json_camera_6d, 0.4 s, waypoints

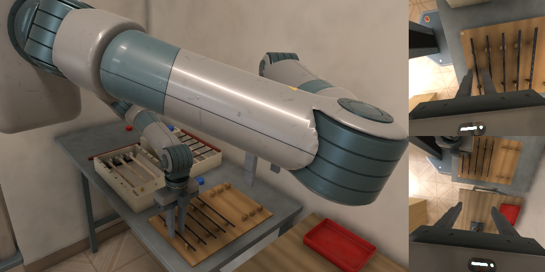R 143 93 774, -5 89 45, 76 -26 60, 88. L -87 290 969, -6 89 45, 76 -26 60, 25. Base. Camera 725, 5 -89 -45
{"right": {"position": [0.143, 0.093, 0.774], "rotation": [-0.647, -0.374, 0.665, 0.761, -0.258, 0.596], "gripper": 0.088}, "left": {"position": [-0.087, 0.290, 0.969], "rotation": [-0.647, -0.377, 0.663, 0.761, -0.255, 0.597], "gripper": 0.025}, "base": [0.000, 0.000, 0.000]}

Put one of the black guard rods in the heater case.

{"right": {"position": [0.143, 0.093, 0.774], "rotation": [-0.647, -0.374, 0.664, 0.761, -0.258, 0.596], "gripper": 0.088}, "left": {"position": [-0.087, 0.291, 0.969], "rotation": [-0.653, -0.375, 0.658, 0.755, -0.258, 0.603], "gripper": 0.000}, "base": [0.000, 0.000, 0.000]}
